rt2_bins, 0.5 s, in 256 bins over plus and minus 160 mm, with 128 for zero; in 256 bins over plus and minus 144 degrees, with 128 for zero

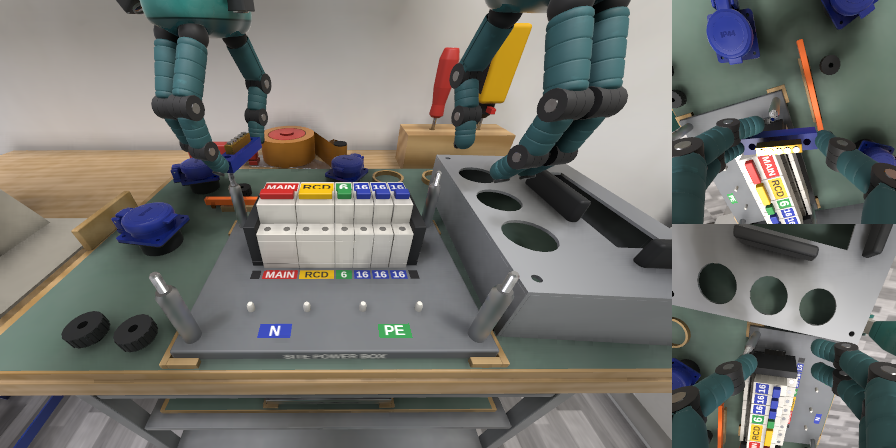R 403 -129 140, 0 0 -100, -98 -21 0, 46, tips 0 -32 145, 12 31 146, -12 31 147. L 454 102 126, 0 0 -100, 94 -33 0, 51, tips 0 35 145, 12 -25 145, -12 -42 147. Base. Head 0 37. Camera 195 0 215, 80 0 -60, 0 -100 0

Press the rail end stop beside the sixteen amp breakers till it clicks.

0 128 128 128 128 128 128 161 128 128 128 128 128 128 128 128 128 69 102 127 128 128 87 181 128 128 128 128 128 128 128 128 128 128 128 128 128 128
